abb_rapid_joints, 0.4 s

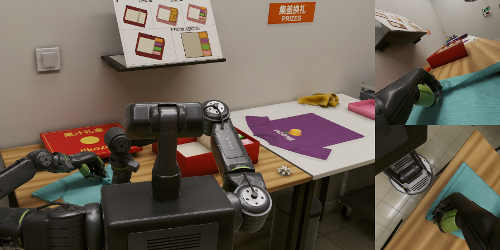R joints 115 2 -93 106 113 -88 -3, 292 16 25, 17 -67 -72, -18 70 -69, 0, tips 16 44 122, 21 57 125, 4 55 124, -12 52 121, -28 54 109. L joints 73 63 -69 112 110 -34 -15, 481 120 26, 13 -50 -85, -55 68 -49, 0, tips 15 -45 122, 21 -58 125, 4 -55 124, -12 -53 121, -27 -55 110. Torso joints 244. Base. Camera -805 195 731, 89 -26 -37, -26 -96 4
T_ROB_R: MoveAbsJ [114.9,2.5,-93.4,106.0,113.4,-88.3,-3.3], vmax, fine, tool0;
T_ROB_R: g_MoveTo 0.0;
T_ROB_R: Set_thumb [15.7,43.8,122.0];
T_ROB_R: Set_index [21.5,56.9,124.8];
T_ROB_R: Set_middle [3.6,55.1,124.1];
T_ROB_R: Set_ring [-12.3,52.0,121.3];
T_ROB_R: Set_little [-28.1,54.3,109.4];
T_ROB_L: MoveAbsJ [73.0,63.0,-69.3,111.5,109.7,-34.1,-15.0], vmax, fine, tool0;
T_ROB_L: g_MoveTo 0.0;
T_ROB_L: Set_thumb [15.5,-45.0,121.7];
T_ROB_L: Set_index [21.1,-58.0,125.5];
T_ROB_L: Set_middle [4.0,-54.9,123.8];
T_ROB_L: Set_ring [-12.5,-52.7,121.4];
T_ROB_L: Set_little [-27.1,-54.6,109.6];
Set_torso [244.0];
Set_base [0.0,0.0,0.0];

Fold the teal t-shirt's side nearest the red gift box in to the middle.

T_ROB_R: MoveAbsJ [114.9,2.7,-93.4,106.3,113.4,-88.2,-3.2], vmax, fine, tool0;
T_ROB_R: Set_thumb [16.7,53.6,118.0];
T_ROB_R: Set_index [20.7,49.2,121.8];
T_ROB_R: Set_middle [3.8,53.0,123.2];
T_ROB_R: Set_ring [-12.3,51.9,121.3];
T_ROB_R: Set_little [-28.0,54.2,109.4];
T_ROB_L: MoveAbsJ [73.3,62.8,-69.4,111.7,109.2,-34.0,-14.4], vmax, fine, tool0;
T_ROB_L: Set_thumb [17.0,-53.6,118.4];
T_ROB_L: Set_index [20.4,-48.7,122.3];
T_ROB_L: Set_middle [4.1,-53.4,123.0];
T_ROB_L: Set_ring [-12.5,-53.6,121.4];
T_ROB_L: Set_little [-27.0,-54.6,109.6];
